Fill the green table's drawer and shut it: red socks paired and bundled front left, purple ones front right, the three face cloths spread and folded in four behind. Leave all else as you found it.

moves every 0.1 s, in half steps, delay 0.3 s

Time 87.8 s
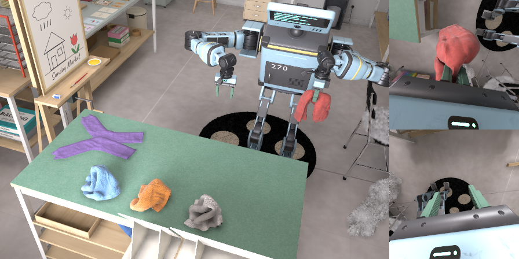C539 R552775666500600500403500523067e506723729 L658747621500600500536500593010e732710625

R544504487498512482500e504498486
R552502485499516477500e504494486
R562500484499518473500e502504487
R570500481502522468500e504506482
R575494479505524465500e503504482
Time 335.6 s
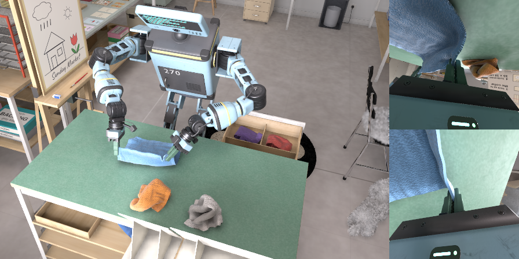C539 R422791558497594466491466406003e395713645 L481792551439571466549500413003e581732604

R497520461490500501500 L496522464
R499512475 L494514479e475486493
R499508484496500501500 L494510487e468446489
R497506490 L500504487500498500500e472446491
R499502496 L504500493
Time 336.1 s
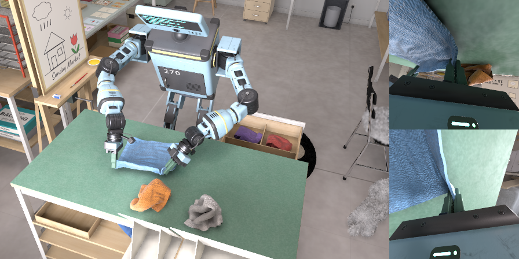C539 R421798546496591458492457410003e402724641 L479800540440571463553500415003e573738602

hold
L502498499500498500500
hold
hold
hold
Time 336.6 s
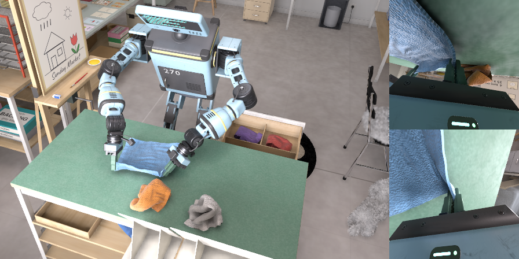C539 R421799544496590457492456410003e405726640 L479801538440571462554500416003e568730600

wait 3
R503500497 L506502498500498500500
R509500495498500501500 L511502495500496500500
R517502493 L516500491500494500500
R520500490496500499500 L518498491500494500500
R522500489 L521500492500492500500
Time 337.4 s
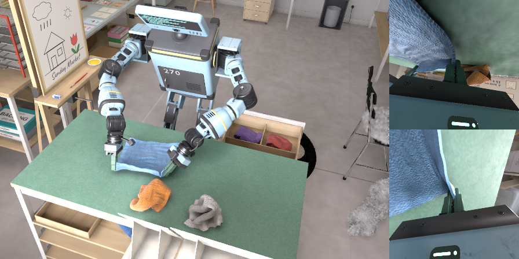C539 R422799544496590457492456410003e405726640 L480801538441571461555500416003e568729600

R522500491 L522500489500492500500
R522500491496500501500 L524500489500492500500
R522500489 L522500489500492500500
R516500491 L516500491500494500500e504492501
R511500495498502501500 L513500494500496500500
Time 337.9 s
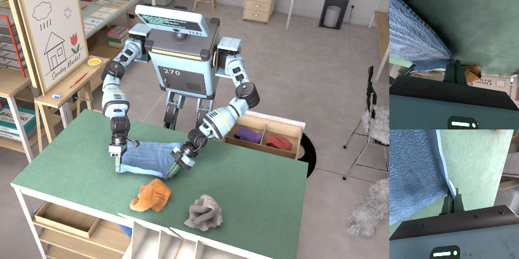C539 R427799542496589455491454411003e409727638 L485801535443571458560500420003e571729601

R508500498
L502500499
hold
hold
hold
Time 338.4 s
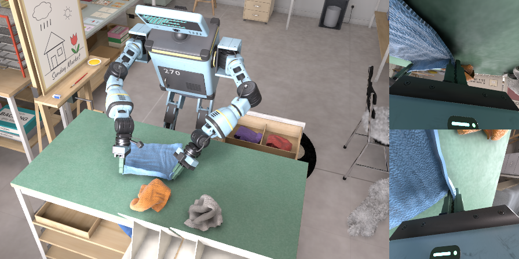C539 R431799540495588453491453412003e413728637 L489801534445571455563500422003e572727601

R499490504 L501490504
R499478511499498498500 L501478512
R499466517 L502466520500504500500
R501460525499498498500 L502460529
R502460529 L503460532500504500500
R501464531 L502462535500506500500
R501470531500498500500 L504468534499506498500
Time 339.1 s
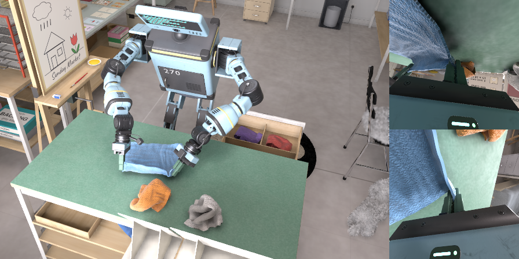C539 R431795542496588453491452412003e409723638 L489796536444571456562500422003e575725602

R501472533 L503472539499506498500
R502474537499498498500 L504474543500508500500
R501474539498498501500 L503476545500508500500
R502478541e475460522 L503478547500508500500e524480510
R502482543498498501500e478460523 L504482551500508500500
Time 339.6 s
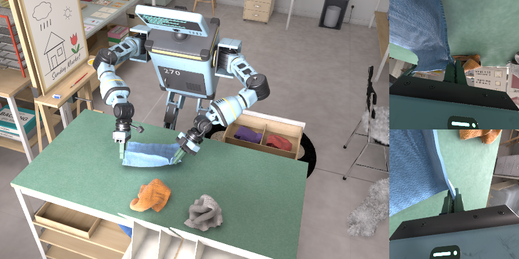C539 R431785551497588452493452413003e400712643 L490787546443571459558499419003e582719604

R502486543e476470524 L504486549500508500500
R502492543e471490521 L504492549500508500500
R502502543501498502500e468502520 L502498549500510500500
R502506541498498501500e470502519 L501504548500510500500
R502514543e472510517 L504516549502508499500
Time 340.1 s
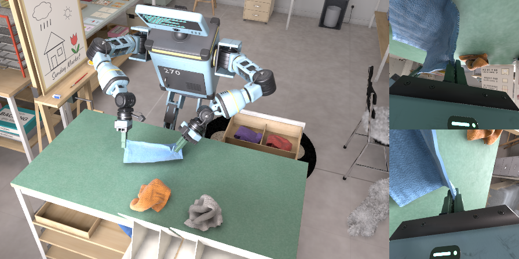C539 R432780561498587450494450413003e392702649 L490781558440571463552500415003e589715608

R503518545498498501500e466522518 L504520551500508500500
R502522543499498502500e469528515 L502522549500508500500
R502526541e472534512 L503526547500508500500
R502528537498498501500e470540513 L504528543500510500500
R502530535498498501500e473544514 L501528539500508500500e507510502
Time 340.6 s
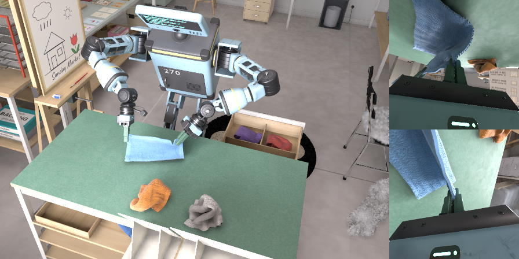C539 R432782574498586449496449414003e384705654 L491783573437570468545500411003e595717610

R501534533e477548513 L502532537500506500500e502524501
R500534527498498501500e481546512 L501534533500506500500e509532504
R502542527e482552511 L503542530502506499500
R503540524499500502500e486554510 L502542529500506500500
R499536519499500502500e490544509 L500534521
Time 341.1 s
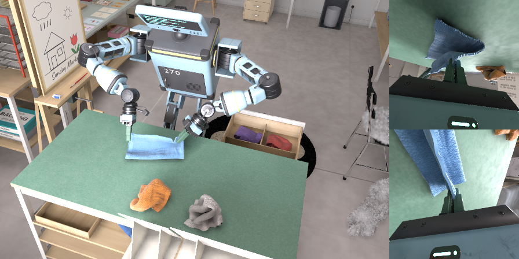C539 R433789584498585448497448415003e376716658 L492790585434570473538500408003e597722611

R500526513e492532509 L500524515500504500500
R500514506 L500516508
R501504502
hold
hold
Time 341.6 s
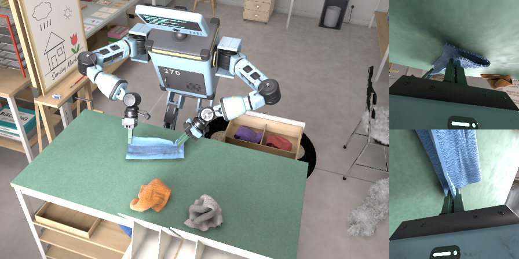C539 R433799590497585447498447415003e373728661 L492800592433570476534500406003e598730612

L502502506
R501502502e495514506 L501500512
Re494520508 L501500516
R499502502 L501502516
R499500502
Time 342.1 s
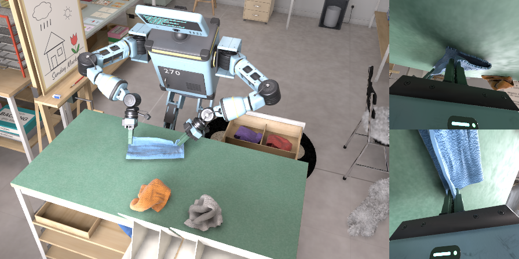C539 R433800590497585447498447415003e373729661 L492801593433571476534500406003e598731612

L501500502
hold
hold
R499500504500500500510e495512506 L498500509500500500510
R500498515500500500519e489520514 L499498517500500500519
R499490534e482526524 L503490532
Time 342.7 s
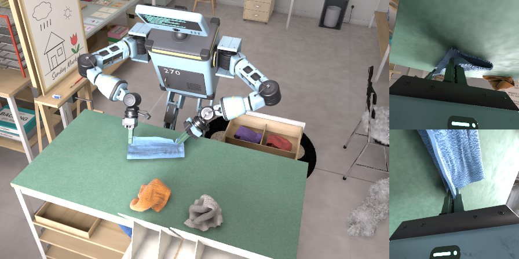C539 R433800591497585447498447415003e372731662 L492801596433571476534500406003e599732612

R497476547500500500507e477514530 L512480540500498500505
R492460536508504498500 L524466526501494496500
R487446514515508496504 L538448501502488493504
R485442504519510494500 L550440485504486491500
R484442503519510494503 L557440481505486490503
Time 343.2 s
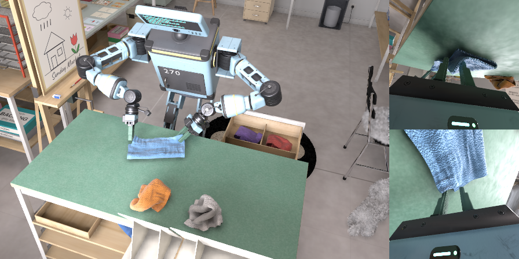C539 R432797598497585447498447415027e369736666 L493799602434571476534500406027e601733614

R485454504515506496500 L548454486508482491500
R483470505512504497500e495476506 L536468489508476491500
R482480503508502498500 L528478488510472493500
R482484501506502498500 L523482487513468494500
R482486503506500500500 L523482487513466494500
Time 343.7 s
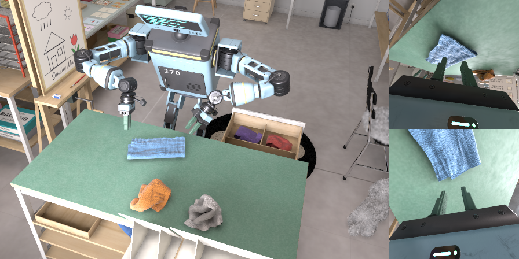C539 R428783600498592461489461408034e367727668 L506784600443576470547501412034e611722621

R482484503504500501503 L523482487513468494503
R482486503504500501500 L521484488513468494500
R482488503506500500500 L519486486512466492503
R482490501506500498500 L516488485512466492500
R482490501504500499500 L516488485513468494500e485480490
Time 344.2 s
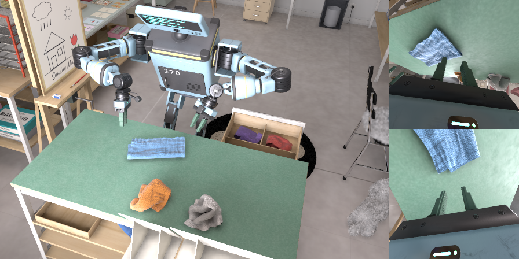C539 R423778601498594467488467406037e365724670 L513778596457583465571507430035e611718622

R483490505504500501500 L516488485513468494500e485480490
R483490505506500500503 L514490485513468494500e482480489
R480494504506500500500 L512492484513466494503
R480492504504500499500 L510492483513466494500
R482492503504500499500 L510492483513468494500
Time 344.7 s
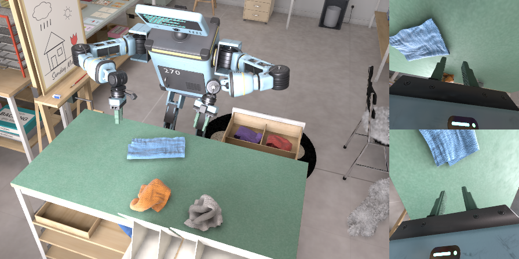C539 R418775602498596472488472405037e364722672 L518775592474590465590509456038e607714619

R482494503506500500500 L508494483513468494500
R482496503506500500500 L505494482513468494500
R482498503506500500503 L503496480513468494503
R481498506 L501498481512468492500
R483498505504500499503 L499498484511470495500
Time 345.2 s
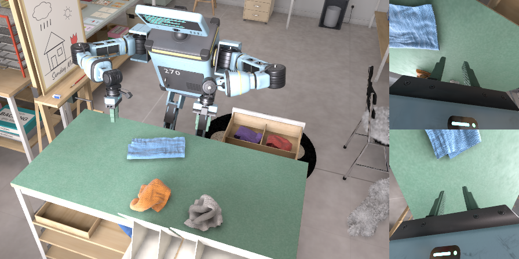C539 R413773603499597477487477403040e362721674 L520773588490595471599507488041e601710615

R485500504506500498500 L498498486509474495500
R490500503 L499500490507482496500
R496500501 L498500494504490499500
hold
hold
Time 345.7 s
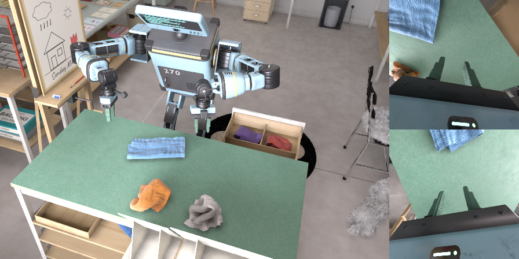C539 R408772604499598482487482402044e361721676 L521772583502598481598501517044e593709611

hold
R506500500 L495502506500494500500
R515500500502500501497 L491502513501486502497e489492497
R523502500504498501500 L485502521501478504500
R529504500504498501500 L481502526503470503500
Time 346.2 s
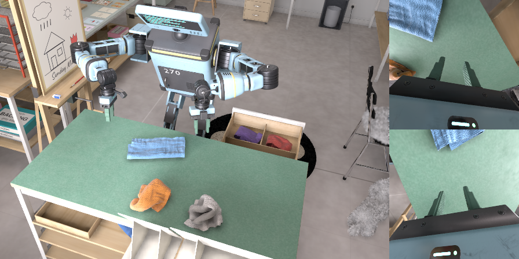C539 R408772605499598482487482402044e361721677 L521772582504598483597500523044e592709610

R532504501504498501500 L479504527503468503500
R532506501504498499500e515494479 L479506527503468503500
R529508500504498499500 L478508525504468505500
R527508500504498501496 L478508523504468505496
R529510500504496501500 L480510523503468503500
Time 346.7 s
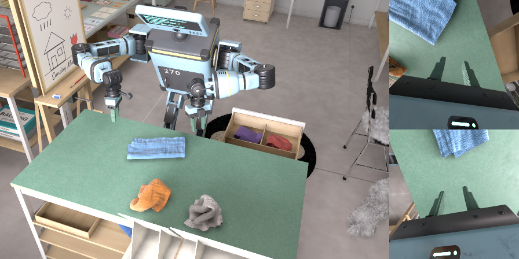C539 R415773605499599486489486402041e364721672 L516773589505599486589502546041e588707608

R527510498504496499496 L480512523503468503495e481496493
R527512498504498499500 L480512523504468505500
R525512499504498501500 L481512520502466506500
R525514499504498501500 L480516518503468503500
R525516499504498499497 L480516518503468503497
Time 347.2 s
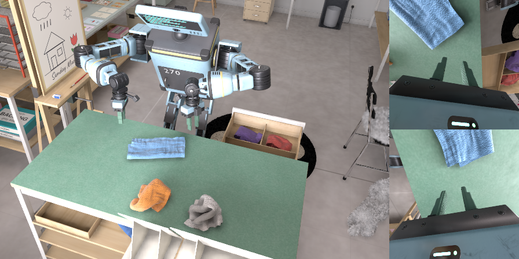C539 R423776604500599490491490401035e368721666 L510776595505599491570503571035e582707606

R524518497504498499500 L480518516504468505500
R522520498504498501500 L480520516504468505500
R522520498504496501500 L481520514501468504500
R522520498504498501497 L481520514501468504496e482502495
R522522496504498499500 L481524512504468505500
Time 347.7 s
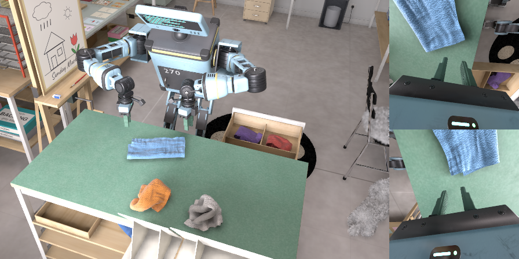C539 R430780604500600494493494400032e372723661 L504780600504600495544502590032e577709604

R520524496504498499500 L480524510504468505500
R520526496504498501500 L480526510503468503500
R520528496504498501500 L481530508503468503500
R519540494 L481542508501478504500
R517550495502498499497 L481552508501490502500
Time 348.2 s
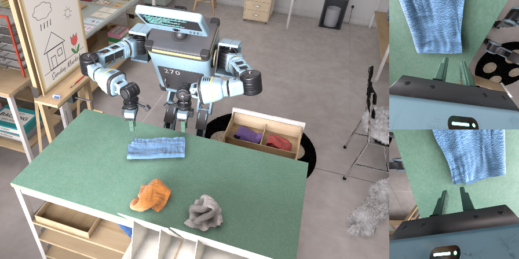C539 R436786603500600498496498400029e377726656 L499786604502600499514501599028e573712602

R513548496500498500497 L485552504
R508540498e509514495 L490544503500498500500e486518494
R504524499 L496524501
hold
L500500500
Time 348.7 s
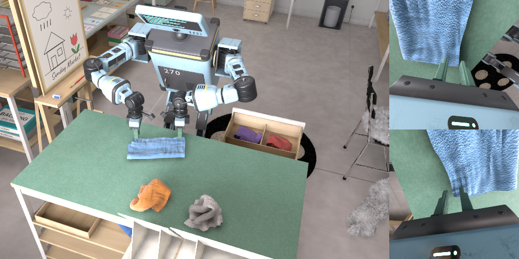C539 R440798602499600500497500400026e382732653 L494799605501600500500500600028e567720600

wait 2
R500502500 L500502500
R500506500 L500506500
R500508500 L500508500
R500506500 L500506500
R500506500 L500506500
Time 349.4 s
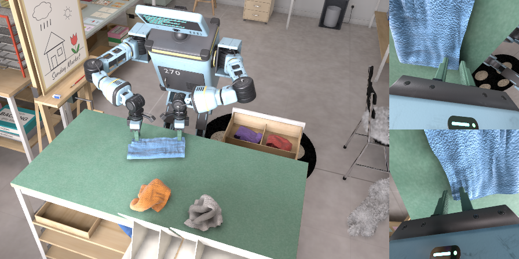C539 R440800602499600500497500400026e382733652 L494801605500600500499500600028e566721600

R500506500 L500506500
R500506500 L500506500
R500506500 L500506500
R500508500 L500508500
R500508500 L500508500
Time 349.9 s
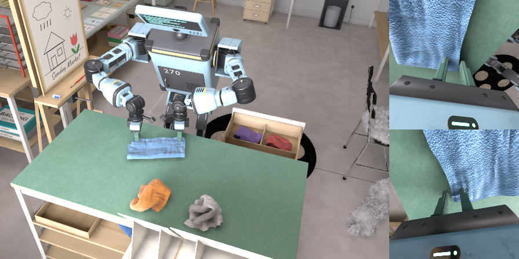C539 R441802602499600500497500400026e383734652 L494803605501600500500500600028e566722600

R500508500 L500506500500500500497
R500508500500500500494 L500506500500500500490
R499508498 L499508498500500500490
R499508496502500499490 L501506496500500500493
R498506494502500499490 L500506494
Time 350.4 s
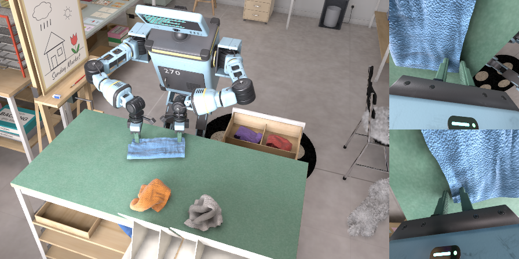C539 R441804602499600500497500400024e383735652 L494804605500600499500501600020e565723600

R498506494502500499495 L500506492502500499495
R500508492 L502506491
R500508492500500500495 L502508493
R500506492 L502506491
R498508494 L501506489
